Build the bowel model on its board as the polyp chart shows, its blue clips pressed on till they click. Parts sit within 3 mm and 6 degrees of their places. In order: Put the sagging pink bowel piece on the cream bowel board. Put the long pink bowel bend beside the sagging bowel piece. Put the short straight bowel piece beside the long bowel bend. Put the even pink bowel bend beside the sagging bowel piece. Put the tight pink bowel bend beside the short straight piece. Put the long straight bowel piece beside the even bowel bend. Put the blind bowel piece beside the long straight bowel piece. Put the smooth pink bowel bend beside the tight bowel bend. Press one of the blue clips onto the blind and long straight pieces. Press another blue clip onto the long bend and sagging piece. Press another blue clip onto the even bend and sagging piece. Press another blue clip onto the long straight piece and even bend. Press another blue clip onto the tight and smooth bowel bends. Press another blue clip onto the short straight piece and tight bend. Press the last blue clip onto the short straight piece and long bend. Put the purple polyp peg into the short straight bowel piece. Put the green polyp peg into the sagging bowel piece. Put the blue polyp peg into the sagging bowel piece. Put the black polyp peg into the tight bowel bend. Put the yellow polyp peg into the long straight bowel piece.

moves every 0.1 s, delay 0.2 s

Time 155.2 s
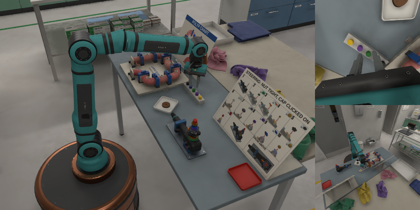C540 R552738569499600501405499531028

hold
hold
hold
hold
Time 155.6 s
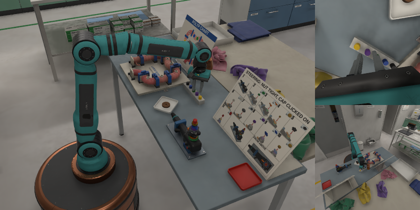C540 R555742566500600500407500537028

hold
hold
R499498501
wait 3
R498506500
R498513500
R499518500
R499516500
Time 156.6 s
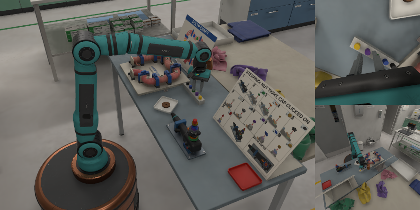C540 R555742566500600500407500537028

R499510500
hold
hold
hold
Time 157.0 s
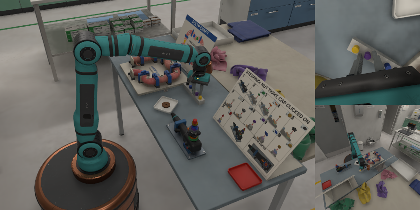C540 R555749566500600500407500537028

R499499500500500500472
hold
hold
hold
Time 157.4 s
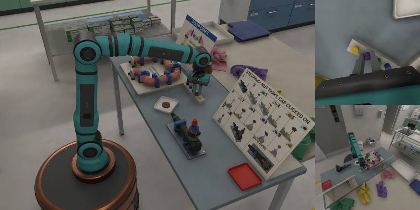C540 R555749566500600500407500537017

R498493500
R498483500
R494471503500501500500
R487461508500502500500
R475460516500504500500
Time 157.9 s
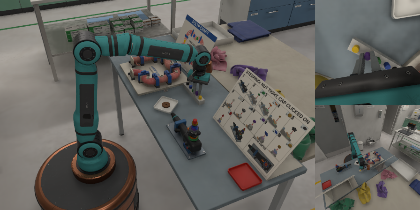C540 R555746566500600500407500537017

R463464525500506500500
R453472531500507500500
R448479534500508500500
R447482535500508500500
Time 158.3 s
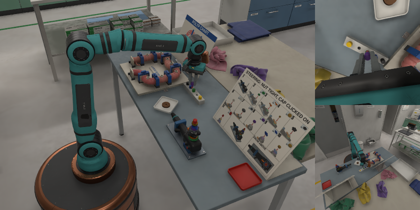C540 R547733572500600500409500542017

R446483535500509500500
R446486535501509501500
R446488535501509500500
R448493534501508500500
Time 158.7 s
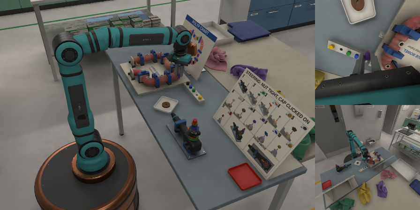C540 R529727583500600499414501551017

R452499531500507500500
R462506524500505501500
R476513515
R488514507501502501500
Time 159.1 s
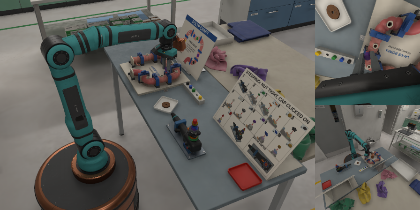C540 R512726595501600499419501558017

hold
hold
hold
hold
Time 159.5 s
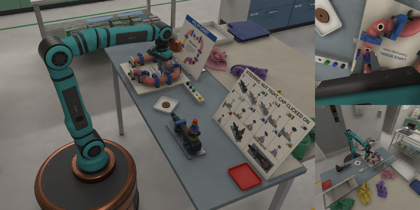C540 R507730597499600500420500560017

R500505500500500499500
R500510500
R499514499
R499515499
R499514499
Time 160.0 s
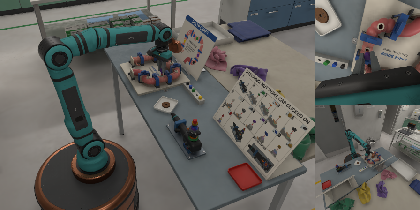C540 R507732598500600500420500560017

R499512500
R499508500
hold
hold
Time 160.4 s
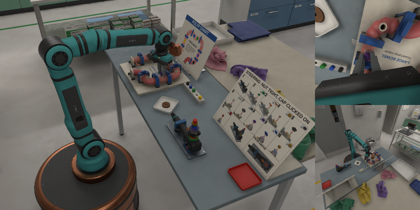C540 R507736597500600500420500560017

R499500499500500499511
hold
hold
hold
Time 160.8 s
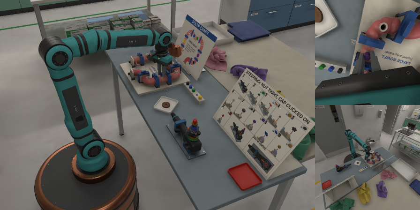C540 R507737598500600500420500560027

R500497500
R500489499
R503479498500499500500
R514473491500496500500
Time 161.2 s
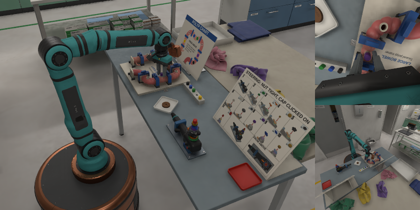C540 R507737597501600500420501560028

R528474484500492500500
R543485477500489501500
R551496473500487501500
R554507470500486501500
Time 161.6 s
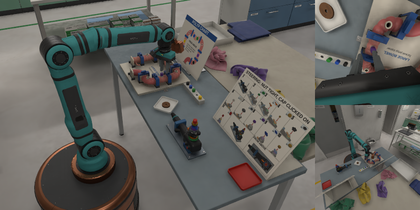C540 R513729594501600500417501556028

R554513469500486500500
R554517470500486500500
R553518471500486499500
R549518473499487499500
